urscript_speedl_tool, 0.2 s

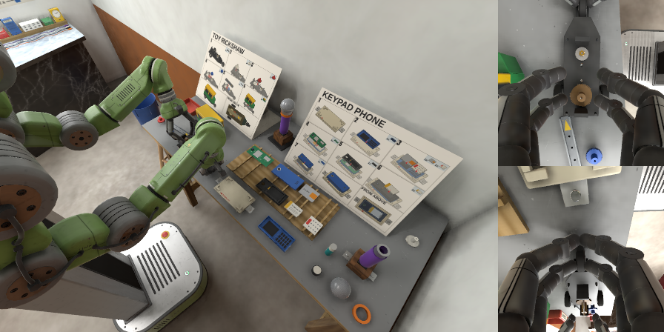R -160 696 506, -19 95 25, -79 0 -61, 0, tips 18 -7 146, 18 6 146, -18 11 146, -18 -13 147. L -252 652 624, 27 91 -33, -78 1 -62, 34, tips 18 25 146, 18 -25 147, -18 -25 146, -18 25 147. Base. Camera 721, -1 81 59, 100 1 0

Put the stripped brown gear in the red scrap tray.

speedl(in_tool([0.000, 0.000, 0.000, 0.00, 0.00, 0.00]), a=5) # right
rq_move(255) # right
set_thumb([0.000, 0.000, 0.000]) # right
set_index([0.000, 0.000, 0.000]) # right
set_middle([0.000, 0.000, 0.000]) # right
set_ring([0.000, 0.000, 0.000]) # right
speedl(in_tool([-0.018, 0.003, 0.041, 0.00, 0.00, 0.00]), a=5) # left
rq_move(202) # left
set_thumb([0.000, -0.017, 0.000]) # left
set_index([0.000, 0.020, 0.000]) # left
set_middle([0.000, 0.018, 0.000]) # left
set_ring([0.000, -0.020, 0.000]) # left
set_base([0.000, 0.000, 0.00])
